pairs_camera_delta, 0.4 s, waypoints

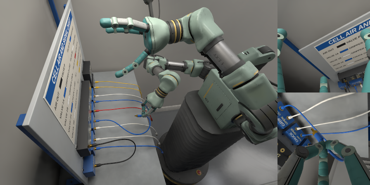R 30 118 785, -51 73 46, 71 66 -25, 0, tips 0 -2 147, 6 6 148, -7 3 148. L -69 -128 375, -97 22 -7, -21 -73 65, 142, tips 0 82 147, 71 -41 147, -71 -41 147. Base. Camera 1732, 8 -67 -74

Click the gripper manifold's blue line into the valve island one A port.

R: position x=-40 y=-5 z=-51 rotation rx=+9.8 ry=-16.8 rz=+2.4 grip=+64 thumb thumb_x=+0 thumb_y=+37 thumb_z=-33 index index_x=-42 index_y=-27 index_z=-52 middle middle_x=+44 middle_y=-25 middle_z=-52 | L: position x=+0 y=+0 z=+0 rotation rx=+0.1 ry=+0.3 rz=-0.2 | base forward=+1 left=+0 turn_left=+0.0
